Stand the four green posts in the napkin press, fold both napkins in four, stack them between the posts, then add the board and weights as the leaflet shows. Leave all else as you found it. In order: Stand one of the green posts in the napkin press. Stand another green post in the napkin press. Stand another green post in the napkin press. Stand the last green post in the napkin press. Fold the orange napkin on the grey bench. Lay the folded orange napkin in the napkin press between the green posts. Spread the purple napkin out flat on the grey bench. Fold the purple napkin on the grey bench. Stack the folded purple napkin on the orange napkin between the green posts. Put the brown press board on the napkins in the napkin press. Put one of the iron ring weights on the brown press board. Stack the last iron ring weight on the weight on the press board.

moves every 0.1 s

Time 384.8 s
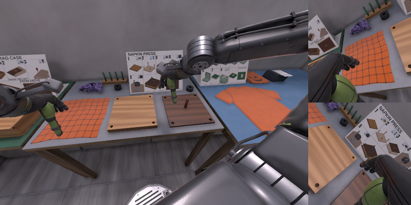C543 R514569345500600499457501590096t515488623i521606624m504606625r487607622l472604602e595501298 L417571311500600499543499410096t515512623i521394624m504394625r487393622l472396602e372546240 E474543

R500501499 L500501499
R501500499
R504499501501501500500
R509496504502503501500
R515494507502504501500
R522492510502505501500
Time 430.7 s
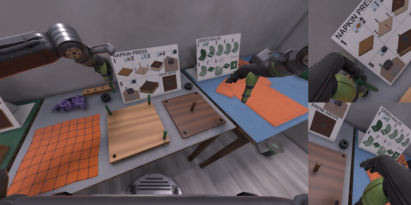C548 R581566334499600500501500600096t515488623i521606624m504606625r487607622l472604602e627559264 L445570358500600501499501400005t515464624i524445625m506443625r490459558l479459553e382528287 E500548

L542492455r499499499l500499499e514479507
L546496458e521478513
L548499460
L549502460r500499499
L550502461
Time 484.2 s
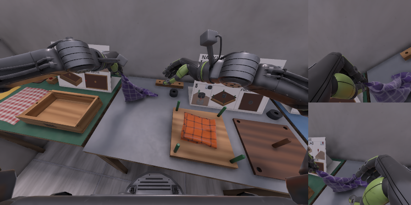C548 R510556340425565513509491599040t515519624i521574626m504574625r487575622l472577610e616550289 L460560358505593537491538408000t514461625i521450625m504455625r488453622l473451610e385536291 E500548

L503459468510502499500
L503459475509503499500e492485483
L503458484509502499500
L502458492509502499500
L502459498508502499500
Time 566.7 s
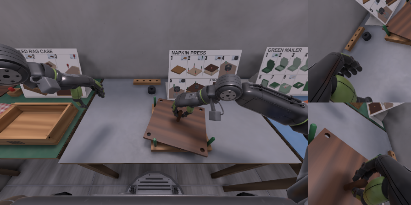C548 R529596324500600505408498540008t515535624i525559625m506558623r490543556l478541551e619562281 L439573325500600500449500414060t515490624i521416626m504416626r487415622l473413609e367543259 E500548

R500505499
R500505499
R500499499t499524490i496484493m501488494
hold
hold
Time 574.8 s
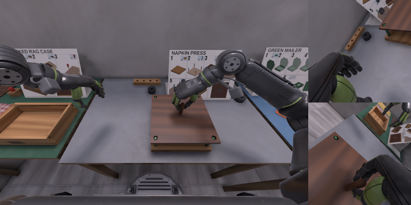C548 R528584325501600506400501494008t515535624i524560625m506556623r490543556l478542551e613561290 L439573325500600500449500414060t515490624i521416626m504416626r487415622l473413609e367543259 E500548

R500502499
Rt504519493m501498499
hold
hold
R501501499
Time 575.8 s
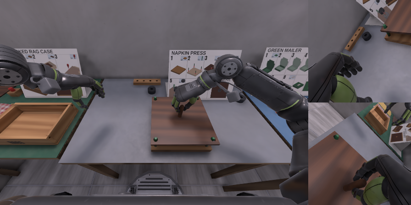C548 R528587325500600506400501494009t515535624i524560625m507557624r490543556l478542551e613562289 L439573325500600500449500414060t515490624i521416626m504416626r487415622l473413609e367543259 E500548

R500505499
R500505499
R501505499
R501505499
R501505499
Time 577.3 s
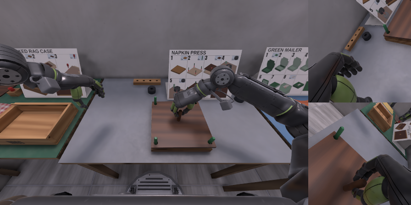C548 R528596325500600506400501494009t515535624i524560625m507557624r490543556l478542551e614565288 L439572325500600500449500414060t515490624i521416626m504416626r487415622l473413609e367543259 E500548

R500504499
R500506499
R501506499
R501506499
R501498499t505519493
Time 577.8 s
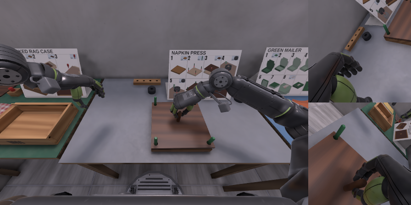C548 R528599325500600506400501494009t514535624i524560625m507557624r490543556l478542551e614566287 L439573325500600500449500414060t515490624i521416626m504416626r487415622l473413609e367543260 E500548

hold
hold
R500500499
hold
hold
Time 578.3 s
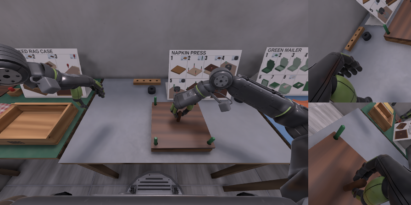C548 R528598325500600506400501494009t515535624i524560625m507557624r490543556l478542551e614566287 L439573325500600500449500414060t515490624i521416626m504416626r487415622l473413609e367543259 E500548

hold
hold
R500501499t503510497i498491497m500498499
Rt500501500i500499500m500499500
Rt500498500i500502500m500502500
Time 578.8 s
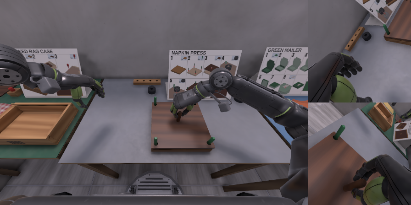C548 R528598325500600506400501494011t515533624i524561625m507557625r490543556l478542551e614566287 L439573325500600500449500414060t515490624i521416626m504416626r487415622l473413609e367543259 E500548

Rt500496500i500504500m500505500
Rt500491500i500509500m500512500r500499502l500499501
Rt500488499i500512500m500513500r500498504l500499502
Rt500491500i500507500m500510501r500497505l501498505
R501501499t500496500i500503500r500499506l501499503
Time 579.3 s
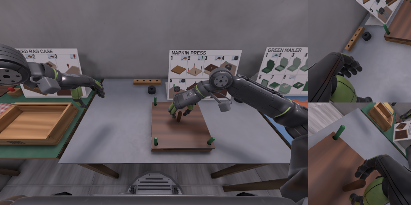C548 R528598325500600506400501494034t514522624i524572625m507571625r490541559l478541553e614566287 L439573325500600500449500414060t515490624i521416626m504416626r487415622l473413609e367543260 E500548

Rl501498505
Rr500500504l501499504
Rl500499504
Rr500500502l500500502
R500494499r500500501
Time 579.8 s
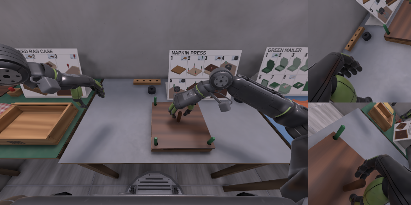C548 R528598325500600505400501494036t514521624i524572625m507572625r490541565l478539559e614566287 L439573325500600500449500414060t515490624i521416626m504416626r487415622l473413609e367543260 E500548

R500482499
R498476505500502500500t501489500i500511500m500511500
R492479518500508501500t501483500i500518500m500518500
R485487534499514501500
R478494549499521501500t500491500
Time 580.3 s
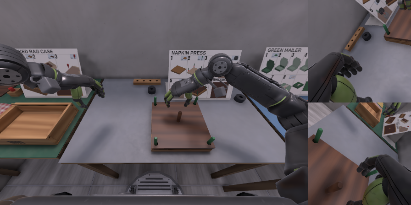C548 R524588336500600504400500508068t515506624i524589625m507589625r490540566l478539559e610562294 L439572325500600500449500414060t515490624i521416626m504416626r487415622l473413609e367543260 E500548

R474500559499525501500i500502500
R473504562499527501500e465492529
R473508561500527501500
R474513559500527500500
R475519559500527500500
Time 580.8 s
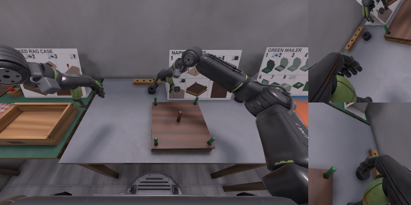C548 R511591365501600501414500550071t515504624i524590625m507590625r490540566l478539559e591560308 L439573325500600500449500414060t515490624i521416626m504416626r487415622l473413609e367543259 E500548

R475524558501527501500
R476527556501526501500
R478527552500525501500
R482522543501521501500
R488516529501514500500
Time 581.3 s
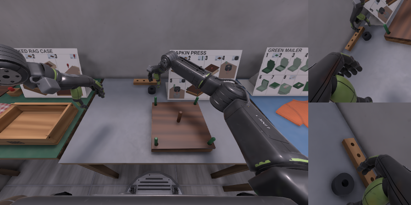C548 R498604394500600499446501584071t515504624i524590625m507590625r490540566l478539559e564562316 L439573325500600500449500414060t515490624i521416626m504416626r487415622l473413609e367543259 E500548

R494509516501508500500
R499504507
hold
hold
hold
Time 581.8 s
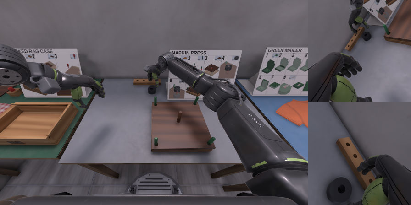C548 R497606398500600500450500587071t515504624i524590625m507590625r490540566l478539559e557562317 L439573325500600500449500414060t515490624i521416626m504416626r487415622l473413609e367543259 E500548

R497506494
R495512490
R494514488e505504499
R495514489
R497515492500501500500
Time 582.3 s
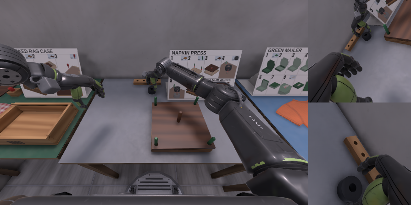C548 R494612393500600500450500587071t515504624i524590625m507590625r490540566l478539559e559564317 L439573325500600500449500414060t515490624i521416626m504416626r487415622l473413609e367543259 E500548

R499517496t500507500i500493500m500494500
R500516498t500513500i500487500m500488500
R500513499i500488500m500488500
R501508499t500501500i500498500m500496500
Rt500508499i499497500m499497499r500500499
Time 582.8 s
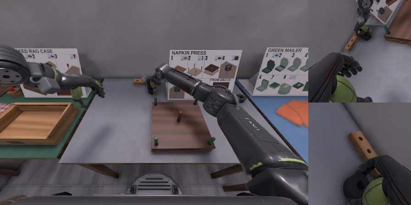C548 R493618393500600500451500587053t515512624i524580625m507581626r490540566l478539559e559568316 L439573325500600500449500414060t515490624i521416626m504416626r487415622l473413609e367543259 E500548

Rt501522497i499491499m499492498r500500497l501500498
Rt502534492i499484498m499485496
Rm500485496r500500497l501500497
Rt502534490i498481496m500481495r500500497
Rt502534491l501500497
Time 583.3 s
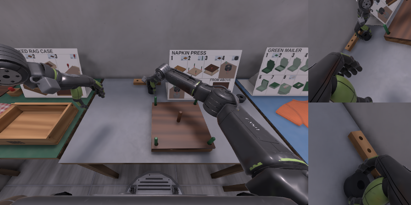C548 R494618393500600500451500587049t515516624i524579625m506580625r490540561l479539556e559568316 L439573325500600500449500414060t515490624i521416626m504416626r487415622l473413609e367543259 E500548

R500498499r500500497
R500487499l500500498
R501474498r500501497l500500498
R504465493501498500500
R508465484500496500500
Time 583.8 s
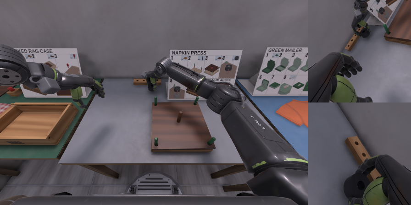C548 R494609391500600500450500586049t515515624i524578625m506580625r491541558l479539553e561564316 L439573325500600500449500414060t515490624i521416626m504416626r487415622l473413609e367543259 E500548

R517468470500493501500t503535490r499501498l500501499e538488496
R525472455500489501500e551491491
R530475447500487500500e557492484
R530475444500487500500i498482497r500501499l500501499
R530475444499487500500
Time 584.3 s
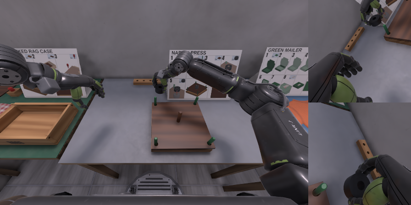C548 R507593366500600501433499574049t515515624i524578625m506580625r490542556l478541552e587560310 L439572325500600500449500414060t515490624i521416626m504416626r487415622l473413609e367543259 E500548

R530474444499486500500
R530475444499486500500
R530476444499487500500
R529479447499487500500t503534491m500483496r500501500l500501500e534489472
R526483453499488500500e529490473
